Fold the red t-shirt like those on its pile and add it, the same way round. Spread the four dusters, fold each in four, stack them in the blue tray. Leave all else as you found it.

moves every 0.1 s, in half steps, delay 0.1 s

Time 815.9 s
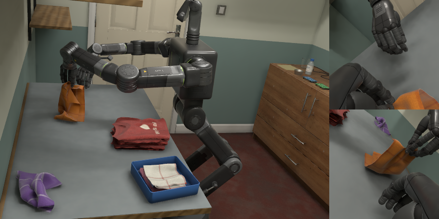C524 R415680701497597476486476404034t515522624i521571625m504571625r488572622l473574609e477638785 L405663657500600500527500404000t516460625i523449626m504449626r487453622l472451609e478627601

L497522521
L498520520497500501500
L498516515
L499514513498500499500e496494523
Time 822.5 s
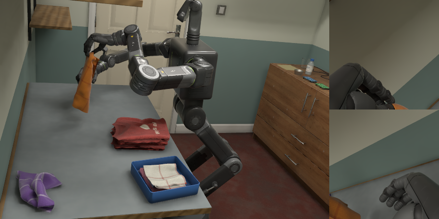C524 R421663675517538409402501482044t515517624i521576626m504576625r488577622l473579609e480642787 L428614635447585498585553502000t516460625i523449626m504449626r487453622l472451609e497613564

hold
hold
R503498495497500501500 L504496498501492503500
R502498489 L505496499501484503500e488484516
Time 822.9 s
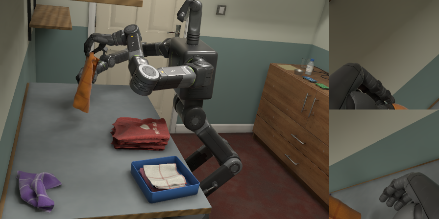C524 R421663674517537409402500482044t515517624i521576626m504576625r488577622l473579609e480642787 L429614634447585498585553503000t516460625i523449626m504449626r487453622l472451609e496613564

R500498484496500500500 L506494501500480500500
R500498484 L508492502500478500500
R500500484497502498500 L509492501500476500500
R500498481496502500500 L509492501500474500500
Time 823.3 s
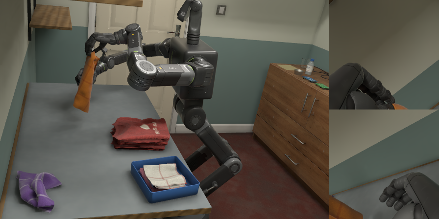C524 R420663671517535408402500482044t515517624i521576626m504576625r488577622l473579609e479644785 L429613635448585490583553516000t516460625i523449626m504449626r487453622l472451609e493609569

R501498479496502500500 L509490501500472500500
R499498478496502500500 L507492500500472500500e480466537
R500500477496502500500 L507492500499470502500e484456535
R499498478496500500500e491516483 L509492501499470502500e488444537
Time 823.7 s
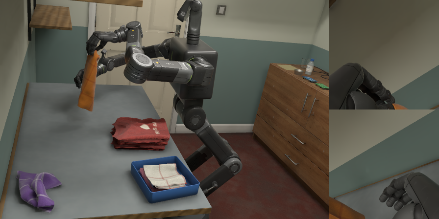C524 R420663667516531406401500483044t515517624i521576626m504576625r488577622l473579609e478649782 L431612634451584479578554533000t516460625i523449626m504449626r487453622l472451609e489603577

R500500477494500499500e491514483 L508492502500468500500e495426539
R497496477493502500500e495514481 L509488501500468500500e509400540
R501502475496502500500e496524479 L508490498500468500500e516396544
R500498477496502500500 L508490498500468500500e519404551
